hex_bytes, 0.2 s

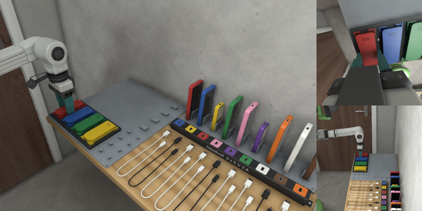R -338 515 709, 0 100 1, 75 0 -67, 44. Base. Camera 544, 1 58 82, 100 -2 0

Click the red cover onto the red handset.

81A7F68178077FD816926800800800
